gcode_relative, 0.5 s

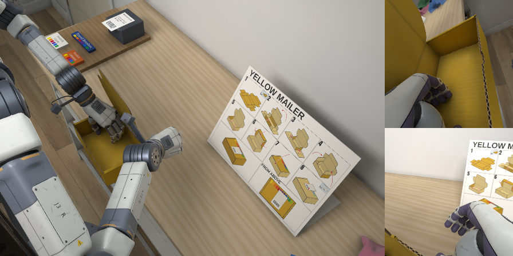R 417 -178 1007, 7 59 -81, 100 -7 3, 45, tips 15 17 124, 22 78 125, 4 77 125, -12 78 121, -27 80 109. L 335 39 877, 0 0 -100, -41 91 0, 49, tips 15 -17 124, 21 -82 125, 4 -78 124, -13 -82 122, -27 -84 109. Base. Camera 72 -798 1907, 38 51 -77, 80 -60 0

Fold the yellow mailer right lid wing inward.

T1 G91 G1 X-27.1 Y40.7 Z16.2 A-0.2 B-3.6 C0.2 S46.9
T1 M100 (thumb) 0.4 -0.1 1.1
T2 G91 G1 X0.0 Y0.0 Z0.0 A0.0 B0.0 C0.0 S52.6
